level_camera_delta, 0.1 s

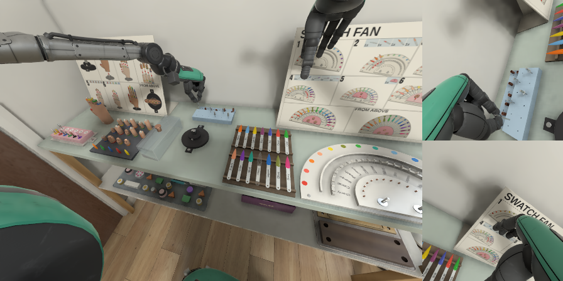R 201 148 371, 0 100 0, 41 0 91, 96, tips 15 -12 123, 21 106 124, 4 106 125, -13 107 122, -28 104 102. L -80 299 521, -2 98 20, -86 9 -50, 0, tips 15 -36 125, 16 -52 126, 7 -44 70, -10 -41 62, -22 -39 56. Camera 404, -7 71 70, 100 10 0

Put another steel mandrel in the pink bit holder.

R500500500500500500500 L461464484500490500500t501495498i500500499m500500500r500500500l500500500
